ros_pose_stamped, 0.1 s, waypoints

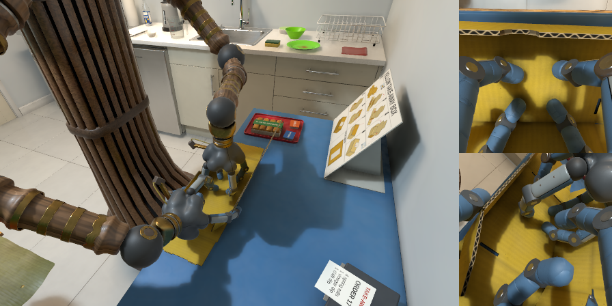R 524 -288 836, 2 90 -44, 100 -2 -1, 159, tips 0 -81 178, 45 0 179, -7 98 178, 26 0 113. L 534 -181 798, -2 2 -100, -72 69 3, 53, tips 0 41 177, 33 0 176, 0 -32 175, -34 0 176. Base. Camera 802 -721 1408, -33 71 -62, 92 39 -3
right_pose: {position: {x: 0.5241, y: -0.2884, z: 0.8355}, orientation: {x: -0.609, y: -0.591, z: -0.376, w: 0.373}}
right_gripper: {position: 0.1594}
right_thumb: {thumb_x: 0.0000, thumb_y: -0.0809, thumb_z: 0.1778}
right_index: {index_x: 0.0448, index_y: 0.0000, index_z: 0.1788}
right_middle: {middle_x: -0.0072, middle_y: 0.0982, middle_z: 0.1784}
right_ring: {ring_x: 0.0261, ring_y: 0.0000, ring_z: 0.1132}
left_pose: {position: {x: 0.5339, y: -0.1814, z: 0.7979}, orientation: {x: 0.393, y: -0.919, z: -0.015, w: 0.006}}
left_gripper: {position: 0.0532}
left_thumb: {thumb_x: 0.0000, thumb_y: 0.0409, thumb_z: 0.1772}
left_index: {index_x: 0.0331, index_y: 0.0002, index_z: 0.1757}
left_middle: {middle_x: 0.0001, middle_y: -0.0318, middle_z: 0.1751}
left_ring: {ring_x: -0.0342, ring_y: 0.0001, ring_z: 0.1757}
base: {forward: 0.0000, left: 0.0000, turn_left: 0.000}

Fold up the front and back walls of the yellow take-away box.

right_pose: {position: {x: 0.5241, y: -0.2865, z: 0.8348}, orientation: {x: -0.605, y: -0.593, z: -0.379, w: 0.371}}
right_gripper: {position: 0.1437}
right_thumb: {thumb_x: 0.0000, thumb_y: -0.0741, thumb_z: 0.1814}
right_index: {index_x: 0.0456, index_y: 0.0000, index_z: 0.1787}
right_middle: {middle_x: -0.0027, middle_y: 0.0922, middle_z: 0.1798}
right_ring: {ring_x: 0.0261, ring_y: 0.0000, ring_z: 0.1130}
left_pose: {position: {x: 0.5331, y: -0.1825, z: 0.7844}, orientation: {x: 0.395, y: -0.919, z: -0.003, w: 0.001}}
left_gripper: {position: 0.0538}
left_thumb: {thumb_x: 0.0000, thumb_y: 0.0379, thumb_z: 0.1772}
left_index: {index_x: 0.0358, index_y: 0.0002, index_z: 0.1767}
left_middle: {middle_x: 0.0001, middle_y: -0.0358, middle_z: 0.1771}
left_ring: {ring_x: -0.0362, ring_y: 0.0002, ring_z: 0.1768}
base: {forward: 0.0000, left: -0.0001, turn_left: 0.000}
